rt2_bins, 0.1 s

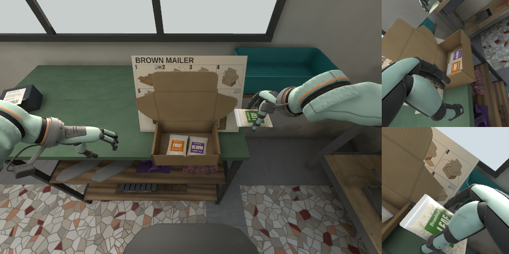R 434 -177 1055, 5 26 -96, 100 -3 4, 47, tips 13 -3 105, 13 75 106, 5 38 53. L 339 239 1014, 4 -8 -100, -49 87 -9, 40, tips 13 -13 104, 18 -65 105, 3 -66 105. Base. Head 0 47. Camera 113 0 1408, 62 0 -79, 0 -100 0

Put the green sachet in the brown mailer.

0 129 143 120 129 129 129 154 128 128 128 128 128 128 128 128 128 128 128 128 128 128 128 128 128 128 128 128 128 128 128 128 128 128 128 128 128 128
